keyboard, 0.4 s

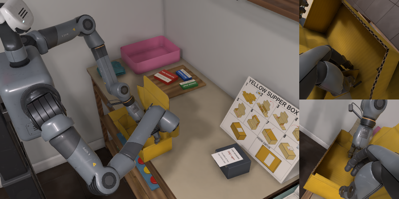R -40 1006 1025, -4 100 7, -43 -9 90, 34, tips 17 22 123, 26 72 125, 6 72 125, -15 73 121. L -122 1088 1236, 12 89 44, -60 -29 75, 7, tips 19 -45 120, 27 -82 129, 6 -56 126, -13 -50 120. Base. Camera 1123, -4 61 79, 100 6 0

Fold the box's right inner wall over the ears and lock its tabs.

R> a13 f44 w38 k6 l3 x1 L> x7
